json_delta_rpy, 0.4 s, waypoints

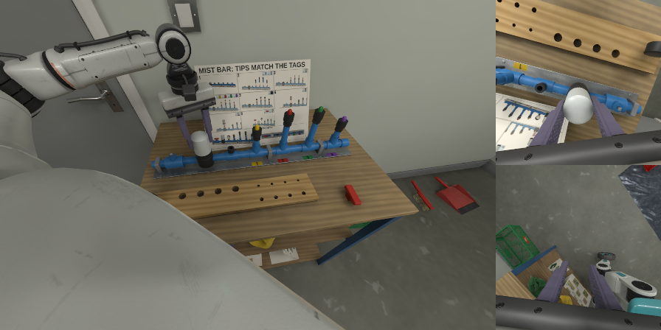R 320 -384 193, 1 0 -100, -100 7 -1, 45. L 394 394 116, 0 0 -100, -91 41 0, 54. Base. Head 33 49. Camera 135 43 468, 55 36 -75, 55 -84 0

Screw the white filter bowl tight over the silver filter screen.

{"right": {"position": {"x": -0.2, "y": -0.2, "z": -0.2}}, "left": {"rotation": {"roll": 0.0, "pitch": -0.1, "yaw": 4.2}, "grip": 0.34}, "head": {"pan": -0.1, "tilt": 0.0}}
